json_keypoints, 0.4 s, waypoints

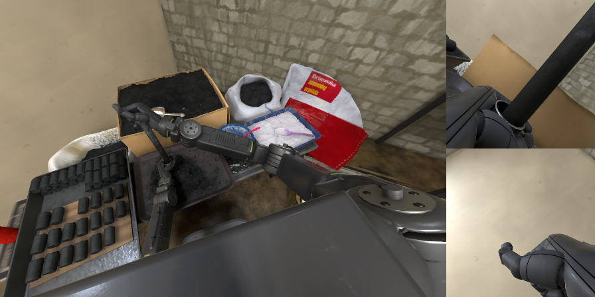R 486 174 381, -12 99 4, 92 10 39, 0, tips 51 56 84, 18 35 54, 4 32 55, -8 26 53, -15 22 66. L 526 102 74, 72 -68 -11, -69 -72 -6, 0, tips 14 -33 102, 18 -44 104, 3 -42 103, -10 -42 102, -23 -50 92. Base. Camera 118 -21 682, 53 -16 -84, -29 -96 0
{"right": {"points": [500.7, 55.4, 375.3, 476.7, 173.4, 376.9, 495.0, 175.3, 384.6], "thumb": [50.7, 56.3, 84.0], "index": [17.8, 34.8, 53.7], "middle": [4.4, 32.4, 55.3], "ring": [-7.7, 26.0, 53.4], "little": [-15.5, 22.0, 65.9]}, "left": {"points": [439.3, 183.5, 86.9, 519.4, 94.6, 73.5, 533.2, 109.0, 74.7], "thumb": [14.1, -32.5, 101.7], "index": [18.3, -43.9, 103.5], "middle": [3.4, -41.6, 102.6], "ring": [-10.4, -41.6, 102.4], "little": [-23.0, -50.2, 91.9]}, "base": [0.0, 0.0, 0.000]}

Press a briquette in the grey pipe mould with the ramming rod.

{"right": {"points": [501.2, 55.5, 377.3, 477.1, 173.4, 379.9, 495.5, 175.3, 387.5], "thumb": [50.2, 56.2, 84.4], "index": [17.4, 34.5, 54.1], "middle": [3.8, 34.6, 52.2], "ring": [-7.3, 26.7, 53.2], "little": [-14.7, 22.0, 66.1]}, "left": {"points": [440.0, 183.5, 90.5, 520.0, 94.6, 76.7, 533.8, 109.0, 77.9], "thumb": [15.2, -47.1, 96.6], "index": [17.0, -35.5, 100.6], "middle": [3.9, -41.7, 102.6], "ring": [-10.4, -41.4, 102.4], "little": [-23.0, -48.3, 91.7]}, "base": [-0.1, 0.0, 0.000]}
